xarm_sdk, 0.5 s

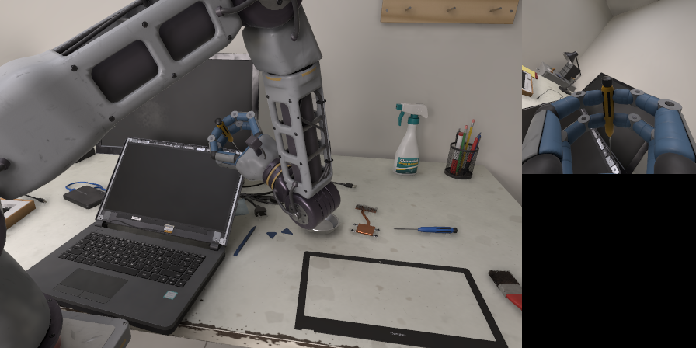R 780 -149 264, 48 80 36, 53 -59 61, 9, tips 18 -13 128, 18 12 129, -18 12 130, -18 -12 130. Base. Camera 45 -363 499, 90 16 -41, 18 -98 1
arm.set_servo_cartesian([780.3, -148.8, 263.6, 59.2, -45.0, 171.6])
arm.set_gripper_position(61)
arm.move_thumb(18.4, -13.0, 128.5)
arm.move_index(18.4, 12.1, 129.2)
arm.move_middle(-18.4, 11.6, 129.6)
arm.move_ring(-18.4, -11.9, 129.6)
base.move(0.0, 0.0, 0.0)

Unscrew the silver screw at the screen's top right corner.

arm.set_servo_cartesian([785.8, -146.8, 259.4, 59.3, -45.0, 171.6])
arm.set_gripper_position(0)
arm.move_thumb(18.4, -6.8, 125.1)
arm.move_index(18.4, 2.4, 124.7)
arm.move_middle(-18.4, 0.3, 124.4)
arm.move_ring(-18.4, 2.8, 119.7)
